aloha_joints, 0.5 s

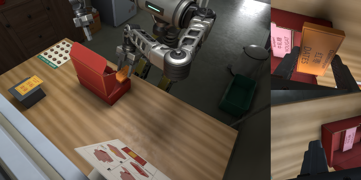R joints 112 87 -115 124 -72 68 -165, 346 -271 161, 9 43 -90, -34 86 38, 0. L joints 90 22 -98 127 67 -93 115, 348 45 122, 34 6 -94, -16 99 1, 57. Torso joints 382. Base. Camera 687 496 699, -42 -45 -79, -74 67 1
[1.562, 0.379, -1.705, 2.209, 1.167, -1.618, 2.009, 0.52, 1.960, 1.514, -1.999, 2.168, -1.261, 1.188, -2.883, 0.00, 0.382, 0.000, 0.000, 0.000]

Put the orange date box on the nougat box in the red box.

[1.540, 0.172, -1.674, 2.000, 1.184, -1.631, 2.001, 0.50, 1.959, 1.516, -2.000, 2.167, -1.259, 1.187, -2.887, 0.00, 0.382, 0.000, 0.000, 0.000]
